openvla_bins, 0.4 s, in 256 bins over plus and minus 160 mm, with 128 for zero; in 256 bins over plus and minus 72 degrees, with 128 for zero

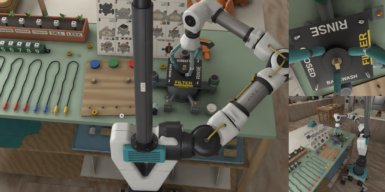R 177 -117 1630, -5 62 79, -75 50 -43, 53, tips 0 -32 198, 25 16 199, -31 19 199. Base. Camera 1411, -2 -57 -82

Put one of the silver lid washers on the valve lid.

98 92 109 129 123 120 90 128 126 128 131 129 129 128 128 128 128 128 128
